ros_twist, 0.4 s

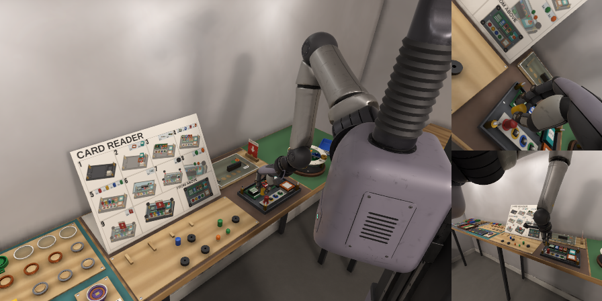R 281 -353 70, 0 1 -100, 88 -48 0, 9, tips 13 29 104, 20 50 106, 5 50 105, -8 36 47. Base. Camera 170 487 724, 25 -82 -52, -94 -32 6

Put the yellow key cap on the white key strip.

twist: {linear: {x: -0.043, y: -0.063, z: -0.070}, angular: {x: 0.00, y: 0.00, z: 0.00}}
gripper: {position: 0.000}
thumb: {thumb_x: 0.000, thumb_y: 0.000, thumb_z: 0.000}
index: {index_x: 0.000, index_y: 0.000, index_z: 0.000}
middle: {middle_x: 0.000, middle_y: 0.000, middle_z: 0.000}
ring: {ring_x: 0.000, ring_y: 0.000, ring_z: 0.000}
cmd_vel: {linear: {x: 0.000, y: 0.000}, angular: {z: 0.000}}
